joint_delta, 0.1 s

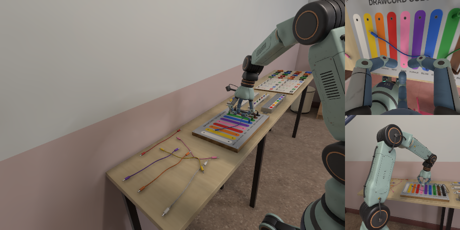R joints 36 9 104 24 60 72, 398 -205 87, 12 20 -97, -49 -84 -23, 25, tips 0 -20 132, 18 10 132, -18 11 132. Torso joints 87. Base. Camera 53 584 495, 66 -62 -42, -72 -69 -9

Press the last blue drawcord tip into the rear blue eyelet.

R498501506544503242501t500500500i499500500m501500500 B500500500
